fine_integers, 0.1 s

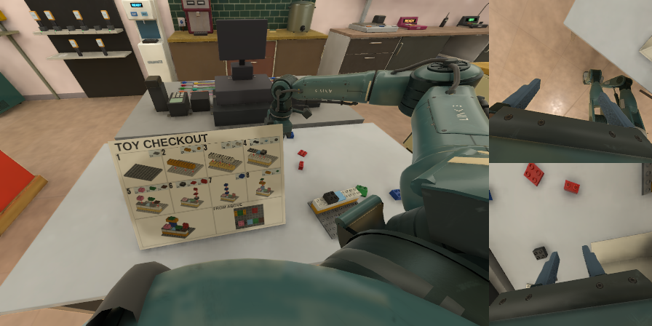R 478 -371 108, 0 1 -100, -96 28 0, 45. L 261 400 247, 0 0 -100, 0 -100 0, 110. Base. Head -29 45. Camera 101 -39 504, 62 -34 -70, -48 -88 0
47771,-37134,10820,-18759,25102,71,4451,26111,39962,24738,-31390,-7,-35,11000,0,0,0,-4991,7796

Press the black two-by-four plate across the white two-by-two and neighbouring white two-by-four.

47749,-37134,10820,-18757,25105,65,4451,26102,39970,24752,-31388,-4,-33,11000,751,-1599,938,-4971,7794
